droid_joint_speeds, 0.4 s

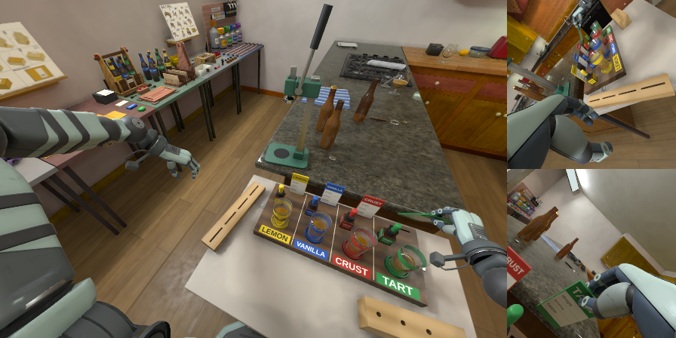R joints 145 116 36 126 18 30 -97, 496 -412 183, 64 1 -77, 76 -14 63, 0, tips 13 35 104, 20 45 105, 5 45 105, -8 36 47. L joints 148 38 -8 92 -17 -51 -85, 488 328 188, -1 0 -100, -35 94 0, 37, tips 13 -15 104, 20 -64 105, 5 -64 105, -9 -34 55. Torso joints 745. Base. Camera 132 17 640, 68 16 -71, 22 -98 0

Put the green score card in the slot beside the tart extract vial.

[-0.01, 0.11, -0.32, -0.11, -0.38, -0.10, -0.31, 1.00, 0.000, 0.000, 0.000, 0.000, 0.000, 0.000, 0.000, 0.000, 0.000, 0.000, 0.000, 0.000, 0.00, 0.00, 0.00, 0.00, 0.00, 0.00, 0.00, 0.54, 0.000, 0.000, 0.000, 0.000, 0.000, 0.000, 0.000, 0.000, 0.000, 0.000, 0.000, 0.000, 0.000, 0.000, 0.000, 0.000]
